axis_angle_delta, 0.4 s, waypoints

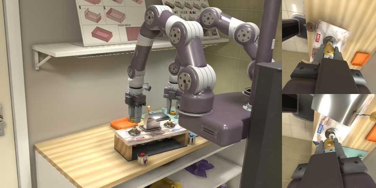R 398 -22 172, 1 0 -100, 86 51 0, 35. L 420 191 170, -1 0 -100, 100 7 -1, 34. Base. Camera -652 937 686, 78 -56 -29, -58 -82 4

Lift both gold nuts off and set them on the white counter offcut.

right position: -2.8 -2.7 -1.9; rotation: 0.00 0.00 -1.00 46.8; gripper: 0.0
left position: -1.7 2.0 -0.2; rotation: 0.00 0.00 -1.00 46.1; gripper: 0.0
base: 0.0 0.0 0.0
